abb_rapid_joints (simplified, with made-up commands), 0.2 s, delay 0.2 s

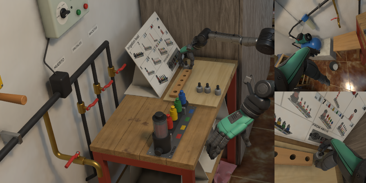R joints 27 45 12 49 29 -49 9, 488 -691 796, 2 0 -100, 75 -66 2, 38, tips 15 21 125, 24 73 125, 6 73 125, -10 40 66, -22 39 60. L joints 54 86 -36 132 67 -81 55, 428 305 1075, 0 0 -100, -99 -17 0, 96, tips 15 12 123, 21 -106 124, 4 -106 125, -13 -107 122, -28 -104 102. Torso joints 285. Base. Camera 594 1346 1970, 7 -84 -54, -99 -1 -11
T_ROB_R: MoveAbsJ [27.2,44.6,12.2,48.9,29.0,-49.4,8.6], v10, fine, tool0;
T_ROB_R: g_MoveTo 37.6;
T_ROB_R: Set_thumb [14.5,20.5,124.6];
T_ROB_R: Set_index [23.7,73.0,125.1];
T_ROB_R: Set_middle [5.9,73.2,125.2];
T_ROB_R: Set_ring [-9.8,40.2,65.8];
T_ROB_R: Set_little [-21.7,38.7,59.9];
T_ROB_L: MoveAbsJ [54.3,85.8,-36.0,132.2,67.1,-80.5,54.6], v10, fine, tool0;
T_ROB_L: g_MoveTo 96.0;
T_ROB_L: Set_thumb [15.1,12.0,123.1];
T_ROB_L: Set_index [21.1,-105.7,124.2];
T_ROB_L: Set_middle [4.0,-106.2,125.3];
T_ROB_L: Set_ring [-12.5,-106.9,121.5];
T_ROB_L: Set_little [-28.1,-104.4,102.2];
Set_torso [285.5];
Set_base [0.0,0.0,0.0];

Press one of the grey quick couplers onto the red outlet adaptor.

T_ROB_R: MoveAbsJ [27.3,44.5,12.1,48.7,28.9,-49.1,8.6], v10, fine, tool0;
T_ROB_R: g_MoveTo 16.0;
T_ROB_R: Set_thumb [14.6,33.5,124.6];
T_ROB_R: Set_index [23.7,62.2,125.1];
T_ROB_R: Set_middle [5.9,61.7,125.2];
T_ROB_R: Set_little [-21.5,38.6,59.8];
